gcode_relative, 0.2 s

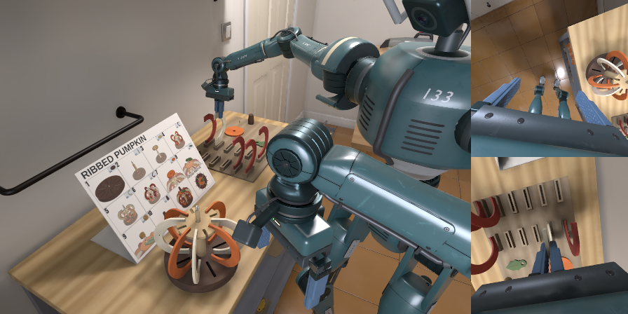R 167 -742 162, 13 9 -99, 54 -84 0, 6. L 477 109 327, 0 0 -100, 0 -100 0, 110. Base. Camera 686 334 719, -41 -73 -54, -87 49 -1

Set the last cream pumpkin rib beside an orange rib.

T1 G91 G1 X13.5 Y21.4 Z20.5 A-0.5 B0.1 C1.3 S0.0
